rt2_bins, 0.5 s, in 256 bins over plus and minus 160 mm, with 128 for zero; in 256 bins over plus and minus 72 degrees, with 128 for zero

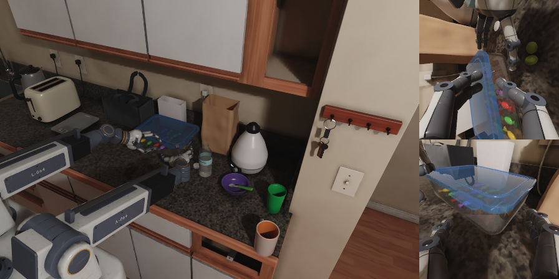R 755 -61 49, 75 57 -33, 64 -76 11, 124, tips 0 -71 146, 12 70 147, -12 70 147. L 706 22 110, 71 -50 -50, -45 22 -86, 22, tips 0 20 146, 12 -19 147, -12 -19 147. Camera -141 -659 901, 73 35 -58, 44 -90 2

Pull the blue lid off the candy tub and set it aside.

0 128 128 128 128 128 128 3 128 128 128 128 128 128 128 128 128 130 123 127 129 125 127 211 128 128 128 128 128 128 128 128 128
